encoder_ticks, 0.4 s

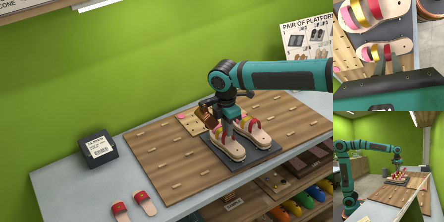R joints -10 -3 105 -1 78 -59, 615 100 934, -1 -1 -100, -93 36 0, 17. Camera 15 870 1746, 62 -53 -58, -71 -69 -13
1929,2018,3246,2041,2932,1382,17

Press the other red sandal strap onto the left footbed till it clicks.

1929,2018,3249,2041,2928,1382,0
